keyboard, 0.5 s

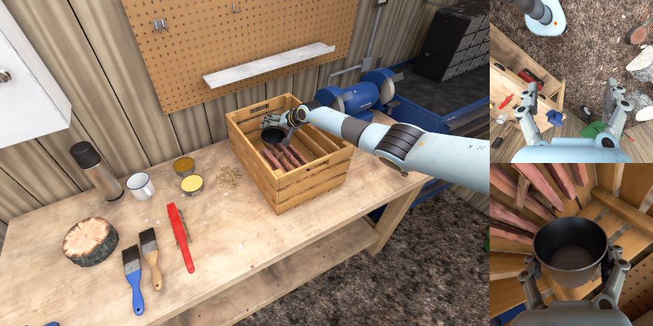R 63 644 826, -48 69 54, -82 -58 1, 96. L -11 272 -310, 0 100 0, -33 0 -94, 104. Camera 771, -6 71 70, 100 9 0

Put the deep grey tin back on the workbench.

R> a13 r36 s19 k13 e8 j13 x17
